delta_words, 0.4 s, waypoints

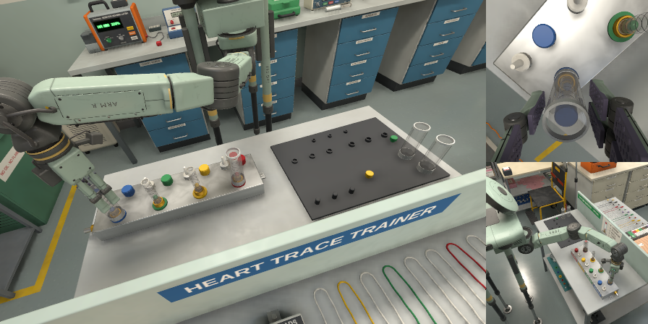R -384 387 301, 0 100 0, 87 0 -49, 48. Base. Camera 521, -8 71 70, 99 11 0

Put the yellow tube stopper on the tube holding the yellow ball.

R right 8 up 58 away 2 ccw 1 B500500500
